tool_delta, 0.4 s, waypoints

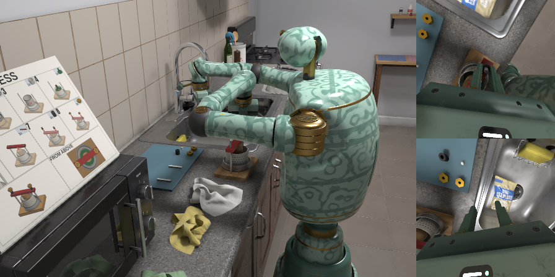R -51 589 1640, 1 100 0, -20 0 98, 41. L 112 578 1452, 0 97 25, 100 1 -5, 16. Base. Camera 726, -1 39 92, 100 4 0

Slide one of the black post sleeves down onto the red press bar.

R500500500500500500500 L499500506500500500484 B500500500
